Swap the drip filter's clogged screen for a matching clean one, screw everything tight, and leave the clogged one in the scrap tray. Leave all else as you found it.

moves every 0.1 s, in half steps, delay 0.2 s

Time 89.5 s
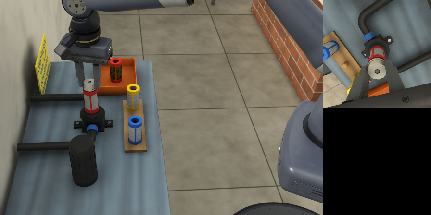C540 R462652450500600500406501534029e542568440

R501496502501564502500
R501496502501524502500
hold
hold
R501496502501500502513
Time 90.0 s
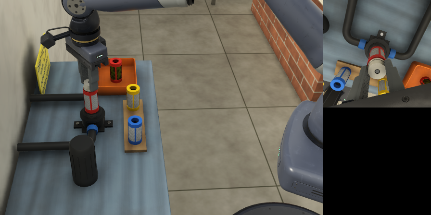C540 R462652450500600500434501575029e542568440

R501496502501492502500
R503496501501454502500
R503498501500412500500
R503500501500394500500
R503500501502392499500
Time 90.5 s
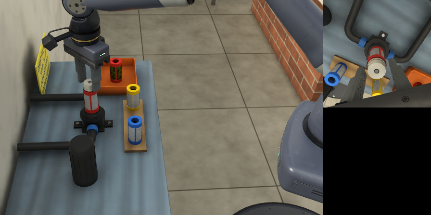C540 R462652450500600500408500540042e542568440

R503498501502392499500
R502498499500388500500
R503498501500388500500
R503498501500390500500
R503498501500390500500
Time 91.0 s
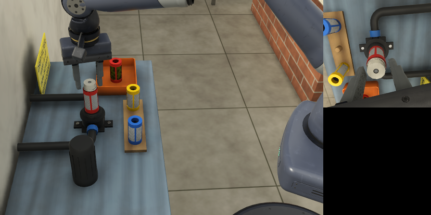C540 R462652450500600500419500441042e542568440

R503498501500388500500
R503498501500390500500
R503498501502390499500
R503498501502388499500
R503498501500388500500
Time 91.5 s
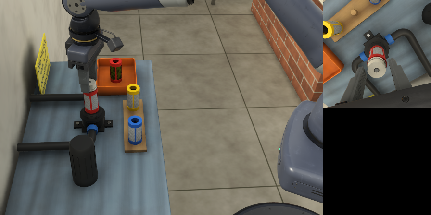C540 R462652450500600500509500400042e542568440

R503498501500388500500
R503498501500390500500
R502498499500388500500
R503498501500390500500
R503498501501390502500
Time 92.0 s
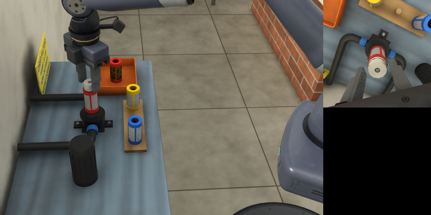C540 R462652450500600500586500450042e542568440

R503498501501388502500
R503498501502390499500
R503500501502392499500
R503498501500390500500
R503496501500398500460
